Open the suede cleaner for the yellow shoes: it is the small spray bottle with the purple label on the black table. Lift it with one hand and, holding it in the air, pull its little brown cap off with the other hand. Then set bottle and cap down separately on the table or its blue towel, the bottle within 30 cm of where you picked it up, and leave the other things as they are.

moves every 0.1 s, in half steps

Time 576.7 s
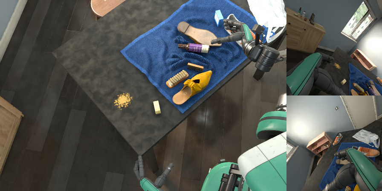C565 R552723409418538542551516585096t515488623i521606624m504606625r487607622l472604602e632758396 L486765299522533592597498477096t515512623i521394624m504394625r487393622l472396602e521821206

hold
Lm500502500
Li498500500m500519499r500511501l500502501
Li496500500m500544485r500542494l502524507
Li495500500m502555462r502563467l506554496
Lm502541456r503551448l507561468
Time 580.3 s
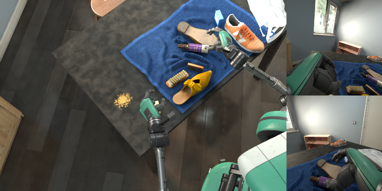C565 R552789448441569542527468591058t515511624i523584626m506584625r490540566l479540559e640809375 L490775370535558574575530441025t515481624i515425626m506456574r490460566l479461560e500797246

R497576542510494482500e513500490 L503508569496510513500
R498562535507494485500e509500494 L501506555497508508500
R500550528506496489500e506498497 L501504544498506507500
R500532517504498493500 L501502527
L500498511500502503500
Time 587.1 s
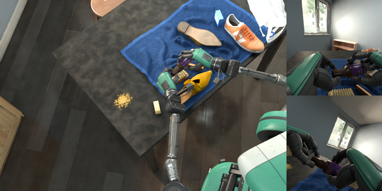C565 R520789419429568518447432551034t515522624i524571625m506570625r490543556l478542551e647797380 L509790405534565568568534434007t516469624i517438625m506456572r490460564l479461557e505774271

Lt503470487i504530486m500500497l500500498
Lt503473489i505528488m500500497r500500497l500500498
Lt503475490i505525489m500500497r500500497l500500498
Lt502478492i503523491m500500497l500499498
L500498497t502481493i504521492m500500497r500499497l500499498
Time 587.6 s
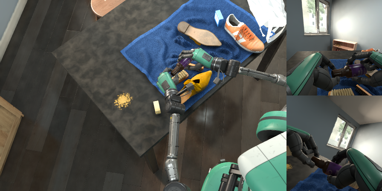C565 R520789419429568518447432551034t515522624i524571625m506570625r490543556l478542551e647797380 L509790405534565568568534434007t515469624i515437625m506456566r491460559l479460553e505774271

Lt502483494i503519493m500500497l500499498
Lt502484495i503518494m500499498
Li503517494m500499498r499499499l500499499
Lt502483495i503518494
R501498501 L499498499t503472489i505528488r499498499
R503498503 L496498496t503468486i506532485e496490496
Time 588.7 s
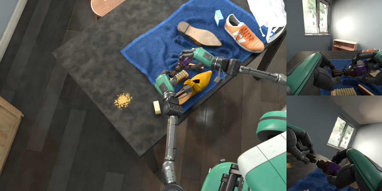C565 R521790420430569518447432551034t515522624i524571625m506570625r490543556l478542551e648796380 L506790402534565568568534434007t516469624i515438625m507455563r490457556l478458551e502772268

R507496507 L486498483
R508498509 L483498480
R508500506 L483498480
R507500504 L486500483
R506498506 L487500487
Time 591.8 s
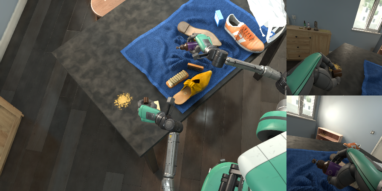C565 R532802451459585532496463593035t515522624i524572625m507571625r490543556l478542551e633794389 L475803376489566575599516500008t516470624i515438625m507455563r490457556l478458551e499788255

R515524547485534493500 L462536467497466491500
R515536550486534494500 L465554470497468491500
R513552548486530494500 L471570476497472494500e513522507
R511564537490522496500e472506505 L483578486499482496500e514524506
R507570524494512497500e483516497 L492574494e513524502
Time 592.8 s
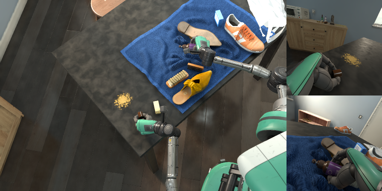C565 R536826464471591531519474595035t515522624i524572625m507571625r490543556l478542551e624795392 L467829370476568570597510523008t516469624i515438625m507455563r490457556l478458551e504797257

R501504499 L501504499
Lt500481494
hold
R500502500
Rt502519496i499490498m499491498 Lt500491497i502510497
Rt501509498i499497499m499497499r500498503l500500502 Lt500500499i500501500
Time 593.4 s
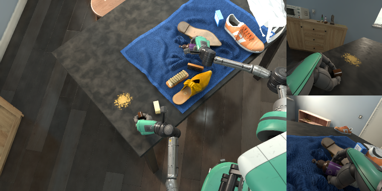C565 R536826464471591531519474595035t515522624i524572626m507571625r490543556l478542551e624795392 L467830370477568570597510522008t517469624i515437625m507455563r490457556l478458551e504798257

Rt500498500i500504500m500505500r500498507l501497505 Lt500501500i500499500
Rt500493500i500506500m500507500r500499506l501497507 Lt500502500i500499500
R500502500t500492500i500505500m500506500r500500503 Lt499502500i500499499
Rr500500503l500500504 Lt499503500i500498499
Rt500495500m500501500r500500503 Lt498507501i500495500m500501504r500502503l500501501
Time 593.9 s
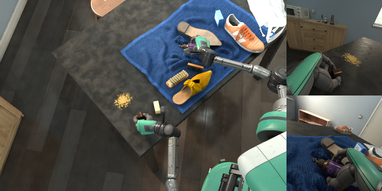C565 R536826464472591531519474595047t515517624i524579626m506579625r490541563l478539559e624795392 L467830370477568570597510522012t518471623i515434625m507455563r490457556l478458551e504798257

Rr500500504 Lt497508501i500495500m500501506r501503504l501502505
Rr500500504 Lt496509501m500500507r500502506l500501504
Rt500496501r500499504 Lt496508501i500499500m500500506l500501503
R499496499t500492501i500504500m500504500 L501494501t495512501i500496501m500500505r500500502l500500502
R497480494t500491500r501499503 L501478501t495512501m500500502r500500502
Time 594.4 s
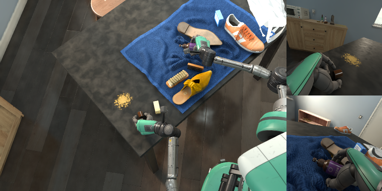C565 R536825464472591531519474595054t515512625i524581626m506581625r490540568l478539560e624795392 L467829370477568570597510522024t515481625i515427626m507456572r490460562l478460556e504798257

R497460489r501500501 L500454500t495510500i500497500m500500502r500500502l501500502
R499436482r500500499 L501432496t499501500m500500502r500500502e486472497
R505422476t500499500r500501498 L509420486t502495500r500500502l500500502e482470490
R513418470t500503500r499500498 L517418475t503494500r500500502e479474481
R520430469t500504500 L523428466e481482474
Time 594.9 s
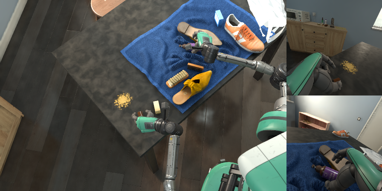C565 R538809458471591531519474595060t515508624i524583625m506582625r490540567l478539560e626790393 L470812367477568570597510522026t515482625i515426625m507456574r490460566l478460559e501792255

R522440471t500504500r500500499 L525442465e482486473
R522450476 L523454466t500499500l501501501
R519462479 L519466471
R514474486 L513476482
R507488493 L506488492
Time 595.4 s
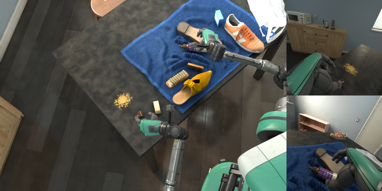C565 R542799453471591531519474595057t515511624i524583625m506582625r490540566l478539560e630788393 L474802360476568570597511522025t515481625i515426625m507456574r490460566l479461560e498790249

hold
hold
hold
hold
hold
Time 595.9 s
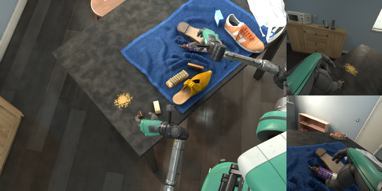C565 R542799453471591530519474595057t515511624i524583625m506582625r490540566l478539560e630788393 L474802360476568570597510522025t515481625i515426625m507456574r490460566l479461560e497790249

hold
hold
hold
hold
hold
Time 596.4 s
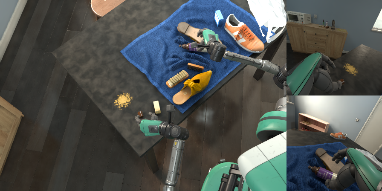C565 R542799453471591530519474595057t515511624i524583625m506582625r490540566l478539560e630788393 L474802360476568570597510522025t515481625i515426625m507456574r490460566l479461560e497790249

done
